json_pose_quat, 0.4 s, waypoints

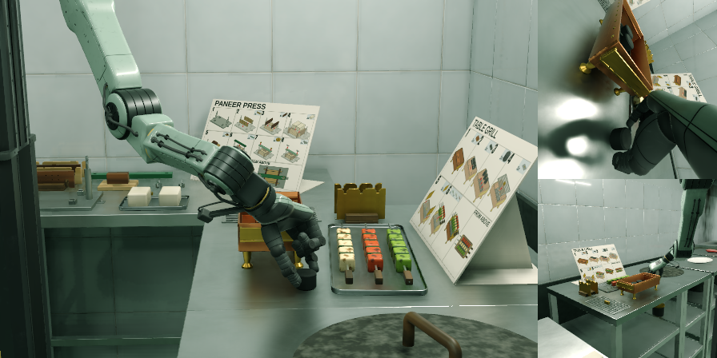R 559 -415 33, 38 -22 -90, 53 85 2, 36, tips 19 18 149, 19 94 150, 8 53 90, -14 49 79. Base. Camera 422 -1759 529, 5 97 -23, 100 -6 -1
{"arm": {"position": [0.559, -0.415, 0.033], "rotation": [0.221, 0.270, 0.936, -0.055], "gripper": 0.036, "thumb": [0.019, 0.018, 0.149], "index": [0.019, 0.094, 0.150], "middle": [0.008, 0.053, 0.090], "ring": [-0.014, 0.049, 0.079]}, "base": [0.000, 0.000, 0.000]}

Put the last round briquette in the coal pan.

{"arm": {"gripper": 0.007, "thumb": [0.019, 0.031, 0.149], "index": [0.019, 0.082, 0.150], "middle": [0.008, 0.053, 0.089], "ring": [-0.014, 0.049, 0.080]}}
